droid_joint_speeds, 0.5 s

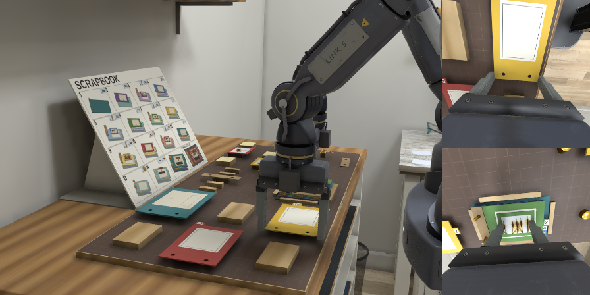R joints -30 37 1 108 -24 48 48, 393 -23 42, 0 0 -100, 0 -100 0, 56. L joints 10 17 4 121 -31 43 -74, 366 270 34, 0 0 -100, -100 -1 0, 95. Torso joints 495. Base. Camera 190 1128 374, 33 -92 -22, -94 -34 1

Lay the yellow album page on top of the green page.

[0.01, -0.29, -0.08, 0.07, 0.10, 0.17, 0.17, 0.69, -0.16, -0.14, 0.11, -0.07, 0.11, 0.28, 0.10, 0.23, 0.000, 0.000, 0.000, 0.000]
